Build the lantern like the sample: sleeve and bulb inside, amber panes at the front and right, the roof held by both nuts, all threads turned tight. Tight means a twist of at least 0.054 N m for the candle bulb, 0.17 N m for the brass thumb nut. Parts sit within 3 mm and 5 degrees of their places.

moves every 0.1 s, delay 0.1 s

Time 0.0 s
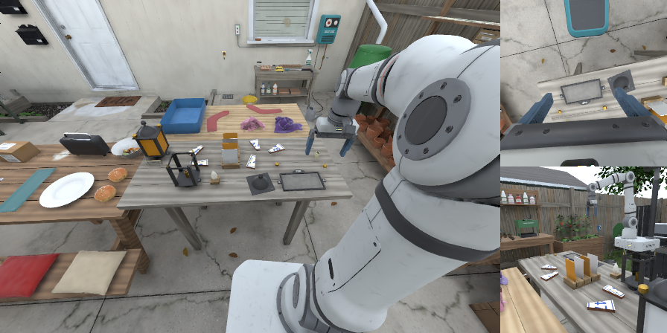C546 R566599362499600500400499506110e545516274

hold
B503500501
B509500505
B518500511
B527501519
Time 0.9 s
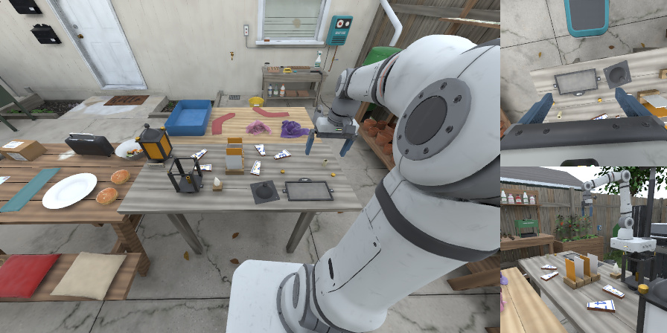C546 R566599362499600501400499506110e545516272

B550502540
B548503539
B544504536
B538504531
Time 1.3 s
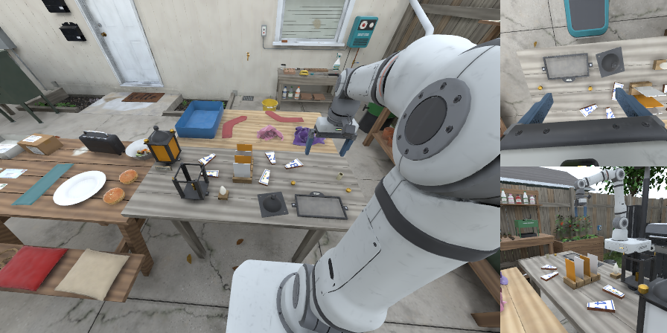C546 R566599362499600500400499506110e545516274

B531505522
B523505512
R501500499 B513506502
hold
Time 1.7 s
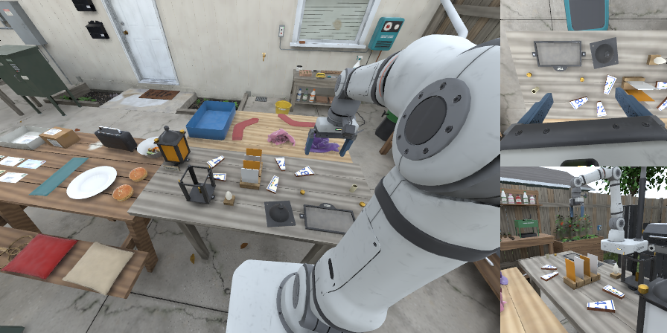C546 R566599362500600500400500506110e545516273

hold
hold
hold
R505504502500500500460 B500500500
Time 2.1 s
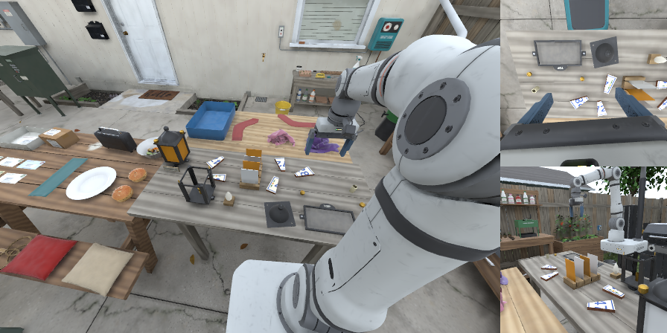C546 R566599362499600500400499506110e545516274

R511510503500500500460
R521519506500501500460
R529528510500501500460
R536534512500501500460
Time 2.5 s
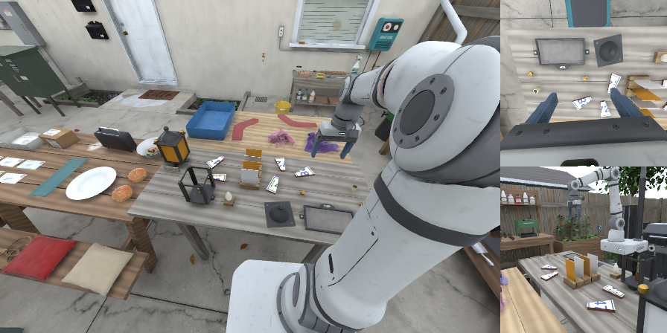C546 R572605364499600501400499507089e547517278

R540537513500501500460
R541537513500502500468
R541538513
R541538513500501499500
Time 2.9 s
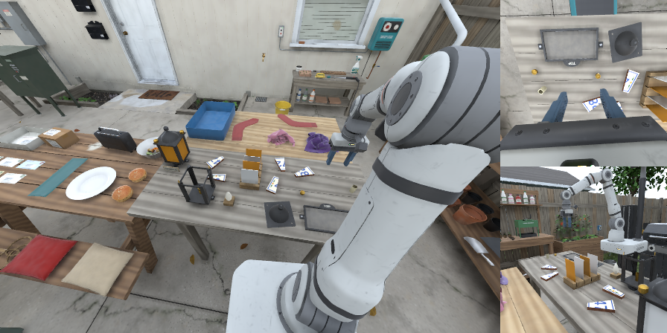C546 R586618369499600500400499508057e554520291

R541538513500501499500
R541538513500502499500
R541538513
R541537513501501499500
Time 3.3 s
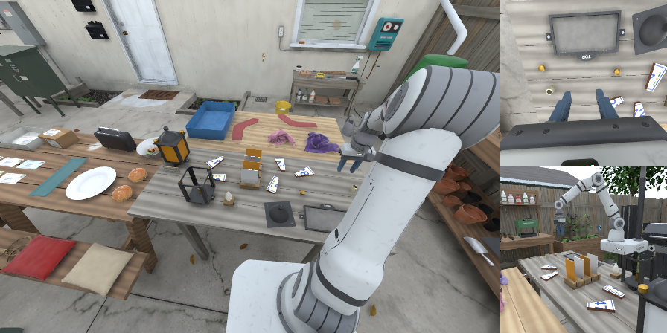C546 R606637376499600500401499511043e566528305

R541537513501502499500
R541537513
R541538513500501500500
R541538513500501500500
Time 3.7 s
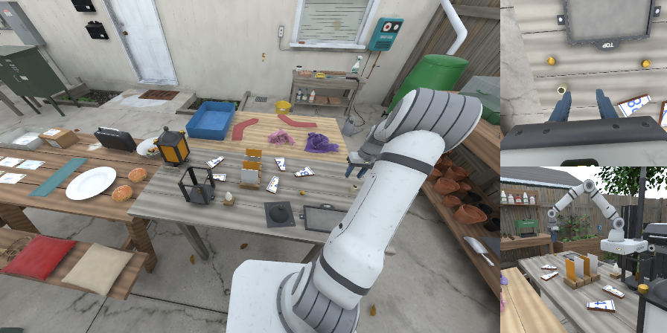C546 R621651381500600500401500513043e578540316

R540538513500502499500
R536536512
R530534509
R519526506
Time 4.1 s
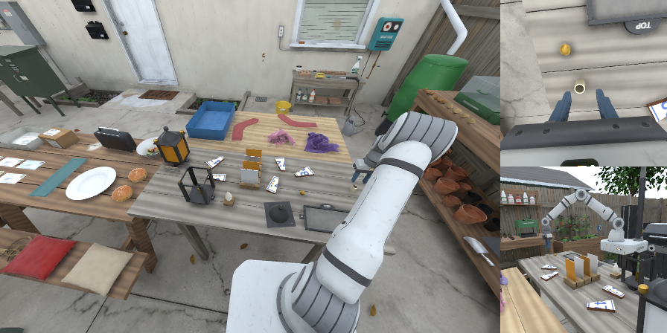C546 R639668387500600500401500514043e591555325

R508518503
R501508501
R500502500501501500500
hold
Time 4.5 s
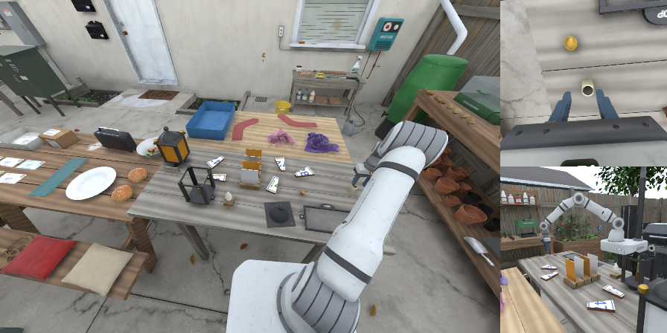C546 R642675388500600500401500514043e595562328

R500500499500500500500
R499501500
R496505501
R494510501
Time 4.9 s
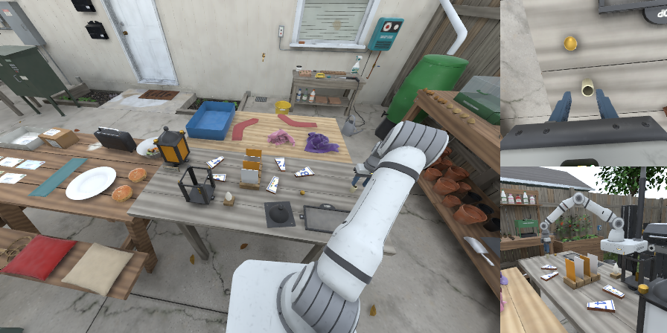C546 R642676388500600500401500515043e595562328

R494513500
R497513500
R499509500
hold
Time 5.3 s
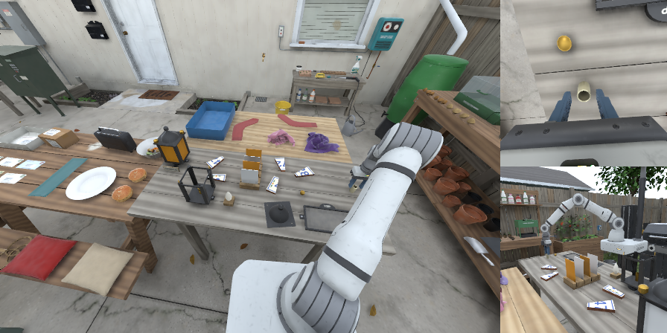C546 R640681388500600500401500515043e595564330

hold
R500499500500500500476
hold
hold
hold
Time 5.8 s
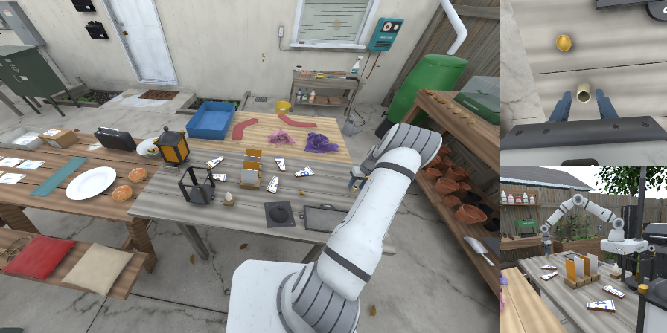C546 R640681388500600500401500515041e596565330

hold
hold
hold
R500500500500500500493
R500500500500500500504
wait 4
R500493500
R498485500
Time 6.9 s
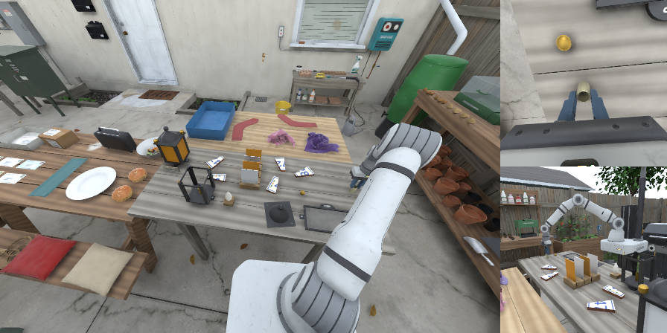C546 R640681388500600500401500515024e596565330

R492472499
R484465499500501500500
R469466499500503500500
R454475498499503500500
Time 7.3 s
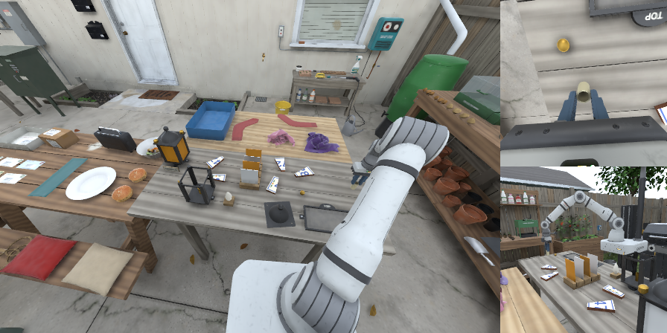C546 R637671388500600500401500515024e592558327

R446482497499503500500
R444486497500504500500
R444487497500504501500
R444487498500504501500
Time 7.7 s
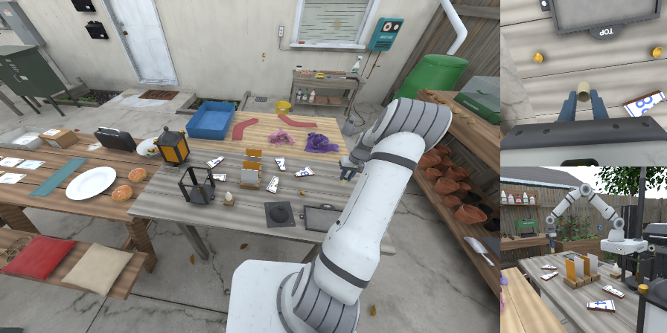C546 R616662387501600500402501521024e579546324

R445486498500504500500
R445486498500504500500
R444486498500504501500
R444487498500504501500
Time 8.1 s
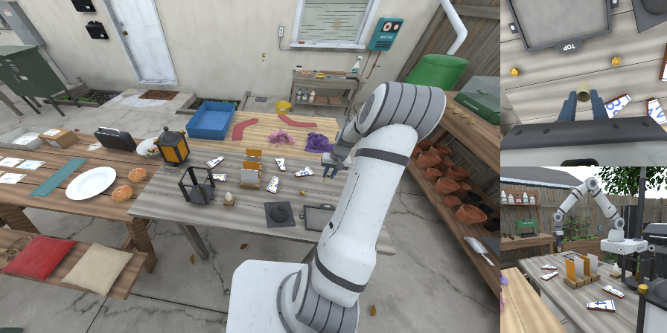C546 R596657386501600500403501526024e566537320

R445487497500504500500
R445486497500503500500
R445486498500503501500
R445487498500504501500
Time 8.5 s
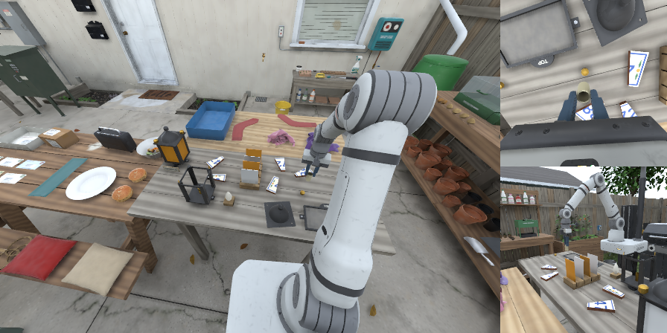C546 R569651384501600500405501532024e554531315

R444487498500504501500
R444486498500504500500
R445486498500504500500
R445487498500504501500
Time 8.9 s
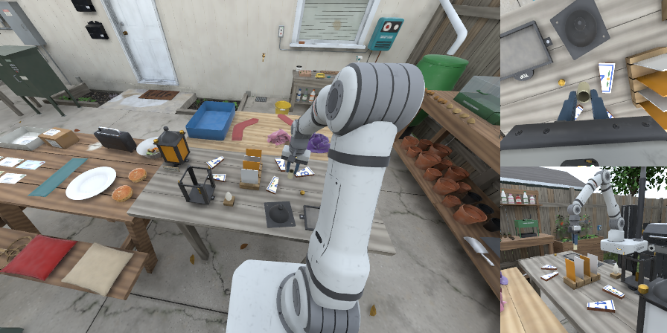C546 R545645383501600500407501537024e544528310

R445487498500504501500
R445487498500504501500
R444487498500504501500
R444487498500503500500
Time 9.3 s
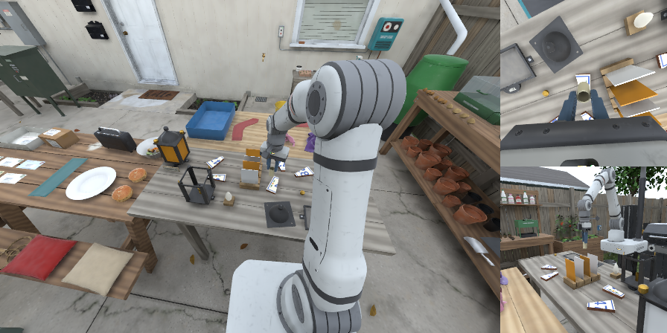C546 R522640382500600500409500543024e535526307

R444488498500503500500
R444489498500504501500
R444488499500504501500
R445488499500504500500
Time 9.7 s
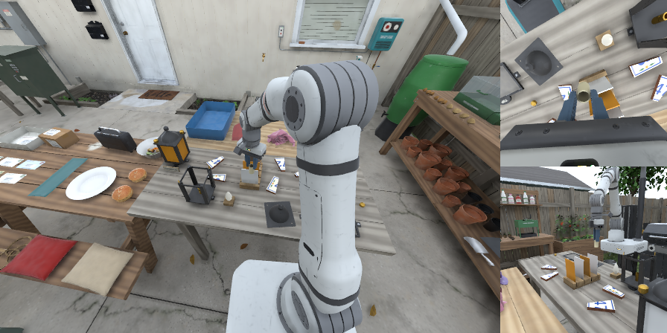C546 R501635380501600500411501546024e526527306

R444489498500504500500
R444489498501504501500
R444491498501504501500
R444492498500504501500
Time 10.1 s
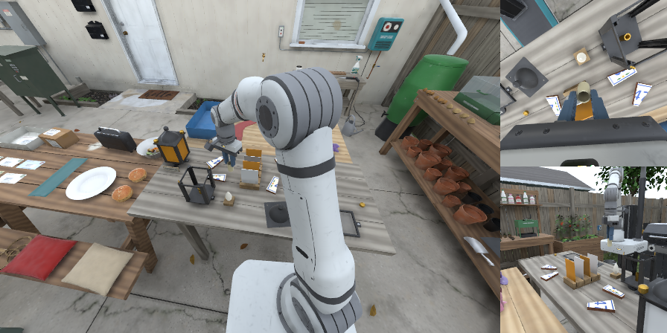C546 R475630379501600500415500552024e516530307

R443496498500504500500
R443499498500503500500
R446507498500503501500
R452518498500503501500
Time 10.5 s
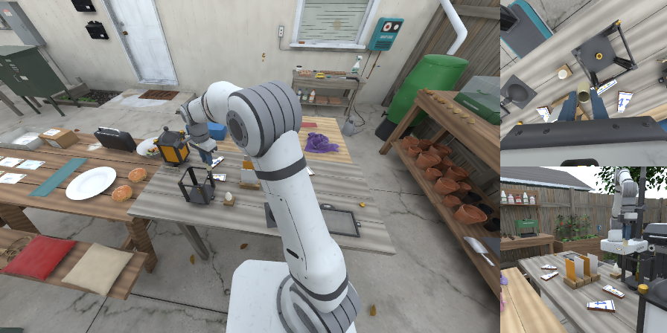C546 R451628377501600500418501557024e505536309

R469535499
R486548500500501500500
R497552500
R500547500
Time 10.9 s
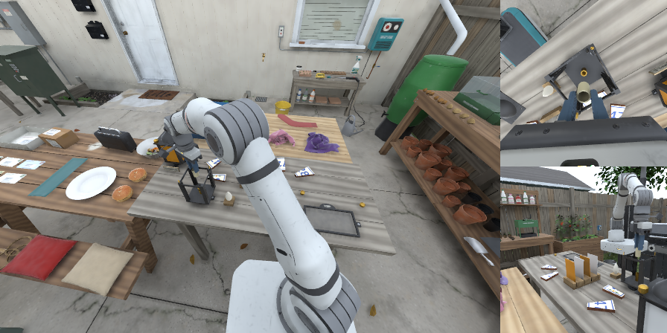C546 R437641377501600500420501559024e495545314

R501534500
R501521500
R501509500
hold
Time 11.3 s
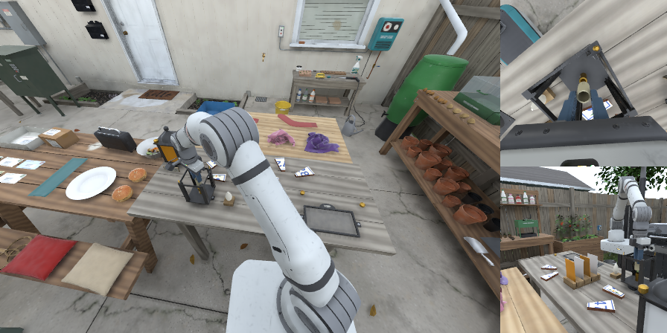C546 R437657377501600500420500560024e491550318

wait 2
R500500500
R500501499
R499503499500500501500
R499505498
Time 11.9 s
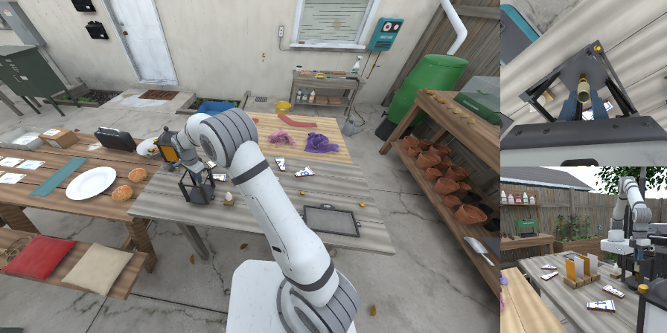C546 R437657377500600500420500560024e491550318

R499506498
R499505498
R499505498499500500500
R499504498499497500500
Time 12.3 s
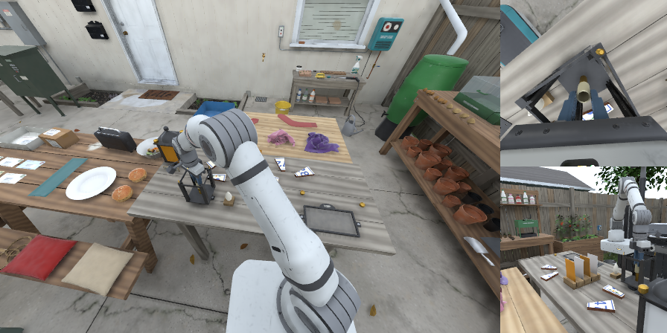C546 R436660376500600500420500560024e490551319

R499503499500491500500
R500501500500485500500
R500501500500483500500
R500501500500483500500
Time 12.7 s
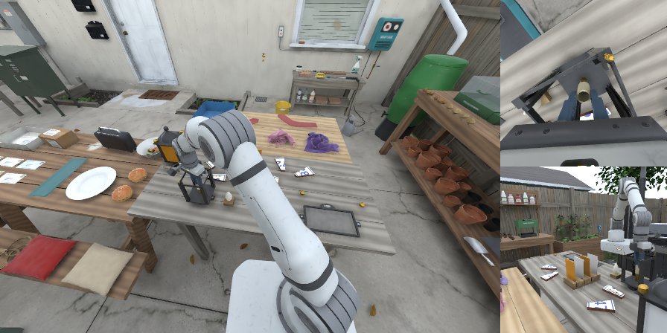C546 R436661375500600499413500550024e490552319

R500501500500483500500
R500501500500483500500
R500501500500483500500
R500502500500486500500
